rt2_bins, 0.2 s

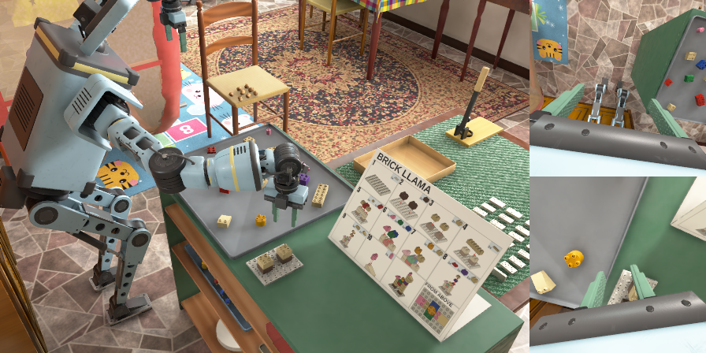R 380 -753 76, 0 0 -100, 57 -82 0, 43. L 432 17 317, 0 0 -100, 0 -100 0, 110. Base. Camera -224 -1574 1036, 43 66 -62, 84 -55 0

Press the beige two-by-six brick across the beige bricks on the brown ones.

0 135 132 121 128 128 137 155 128 128 128 128 128 128 0 128 128 128
